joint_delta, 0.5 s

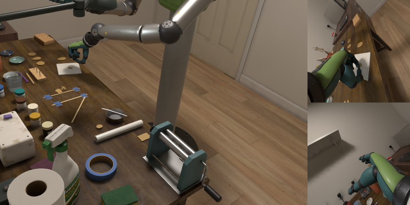R joints 5 25 -20 112 113 30 -22, 594 -197 311, 84 54 4, 48 -78 40, 96, tips 15 -12 123, 21 106 124, 4 106 125, -13 107 122, -28 104 102. L joints 58 14 -86 74 52 -38 -7, 575 -73 40, 23 6 -97, -34 94 -2, 0, tips 18 -35 106, 19 -54 107, 7 -44 65, -10 -42 58, -22 -41 52. Camera 1124 1165 764, -54 -63 -57, -80 59 11

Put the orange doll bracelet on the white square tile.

R500500500500500499500500 L497430483397565536398500t501496498i501504498m500500500r500500500l500500500
